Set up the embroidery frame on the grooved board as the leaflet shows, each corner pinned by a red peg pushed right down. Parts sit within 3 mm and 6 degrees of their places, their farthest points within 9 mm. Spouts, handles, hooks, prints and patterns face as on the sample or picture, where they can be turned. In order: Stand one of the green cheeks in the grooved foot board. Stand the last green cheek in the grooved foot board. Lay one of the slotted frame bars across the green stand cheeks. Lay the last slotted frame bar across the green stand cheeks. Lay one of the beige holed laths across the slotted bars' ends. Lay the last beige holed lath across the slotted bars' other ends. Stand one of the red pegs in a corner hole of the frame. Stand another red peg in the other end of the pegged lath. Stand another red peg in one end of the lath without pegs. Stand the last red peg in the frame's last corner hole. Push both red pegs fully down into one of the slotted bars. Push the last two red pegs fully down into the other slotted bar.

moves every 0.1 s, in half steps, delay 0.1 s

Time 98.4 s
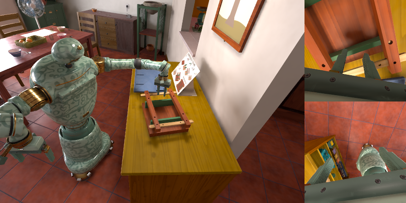C540 R392656335500600501400500495110e325630334 L532673485501599486404505529038e482640544

L524502608496456502500
L526502607496456502500
L527504608496456502500
L526518607496458502500
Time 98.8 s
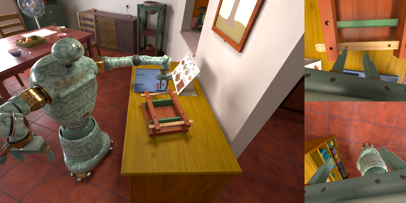C540 R392656335500600501400500495110e325630334 L538673507505599483400504496038e476640556

L524532603496460502500
L523542597496460502500
L523548597496460502500
L521546590497464500500
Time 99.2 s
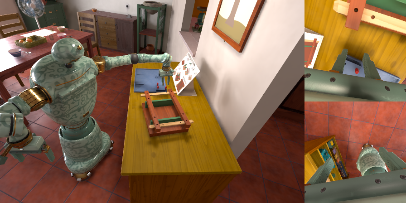C540 R392656335500600501400500495110e325630334 L543681528508598482406501467038e471641563

L518542583497468500500
L515530562497476500500
L509518537498484499500
L504508518
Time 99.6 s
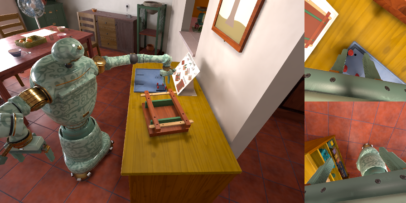C540 R392656335500600500400500495110e325630334 L547689544510598481414499448038e469642564

L501500506500498500500
hold
hold
L498512499
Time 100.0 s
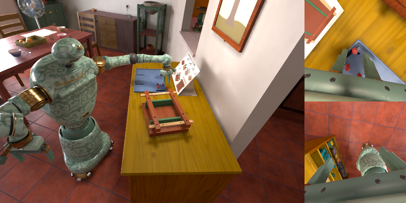C540 R392656335500600500400500495110e325630334 L547689545511598481415499447038e469643564

L498524499501500498500
L500536500
L499542502
L497540500
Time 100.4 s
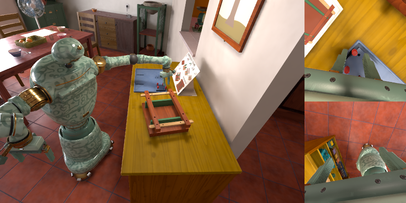C540 R392656335500600500400500495110e325630334 L547695545511598482416500447038e469645565

L497530500
L500516500
L500504500
hold
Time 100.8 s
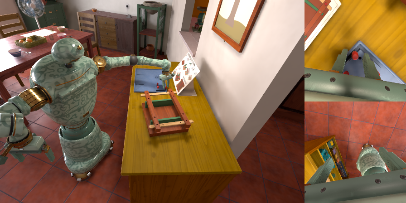C540 R392656335500600500400500495110e325630334 L547701545512598482415500447038e469646564

L499498502500500500462
hold
hold
hold
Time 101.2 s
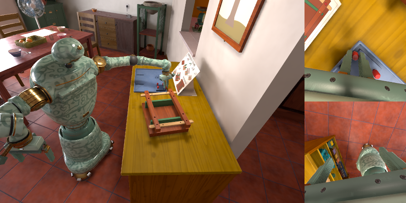C540 R392656335500600500400500495110e325630334 L547701545511598482415500447014e469646564

hold
hold
L500486500
L500470500
L500446497
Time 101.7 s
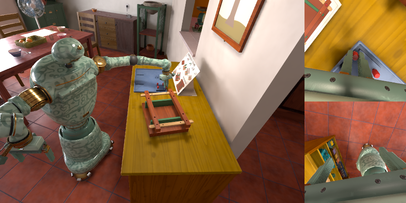C540 R392656335500600500400500495110e325630334 L547698545511598482416500446014e469645565

L500428490
L504422470
L505426448
L508428428
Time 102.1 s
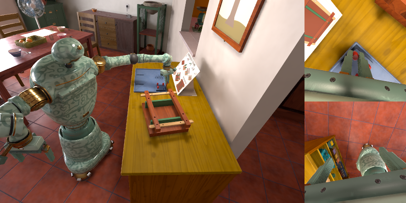C540 R392656335500600500400500495110e325630334 L548683539512598482415500447014e471641562

L511432415
L513436409
L512438407
L512438407
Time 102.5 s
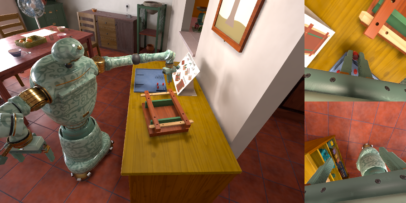C540 R392656335500600500400500495110e325630334 L550669520511598482415500447014e478637552

L511446409
L509474421
L508502438
L506522464
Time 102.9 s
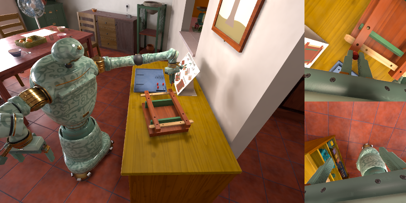C540 R392657335500600500400500495110e325630334 L552663504511598482415500447014e484634541

L501526488
L498518499
hold
hold
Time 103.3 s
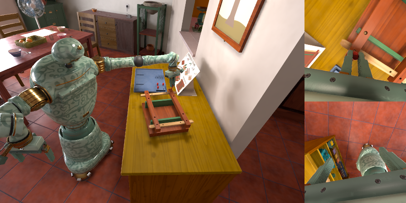C540 R392656335500600500400500495110e325630334 L553667502511598482415500447014e484636540

hold
L499504502
L499512502499500502500
L499516502
L500514500
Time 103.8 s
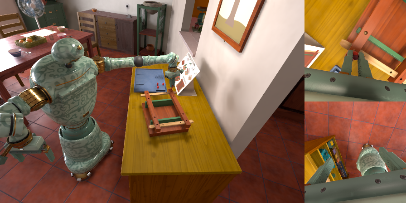C540 R392656335500600500400500495110e325630334 L553669502510598481415499447014e484637541

L500512500502500501500
L500510500
L500510500
L499508502
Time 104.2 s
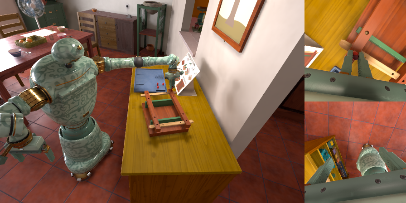C540 R392656335500600500400500495110e325630334 L553671502510598482415499447014e484638540

L499508502
L499508502
hold
hold
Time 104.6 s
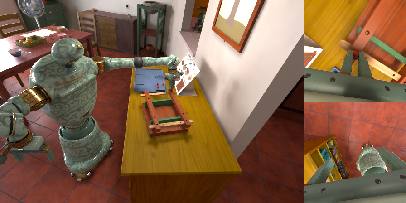C540 R392656335500600500400500495110e325630334 L553672502510598482415499447014e483639541

hold
L500508500
L500510500
L500510500
hold
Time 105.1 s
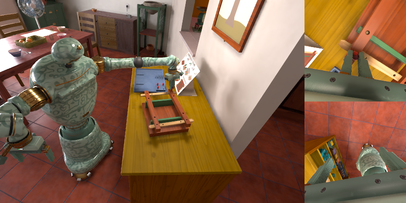C540 R392656335500600500400500495110e325630334 L553673502510598482415499447014e483639541

hold
L500504500
L500500500500500500516
hold
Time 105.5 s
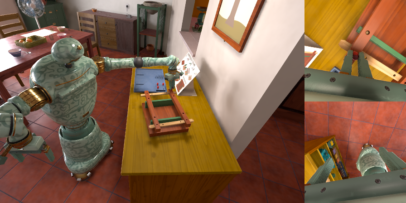C540 R392657335500600501400500495110e325630334 L553673502510598482415499447030e483639541

hold
hold
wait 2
L500488500
L499472502
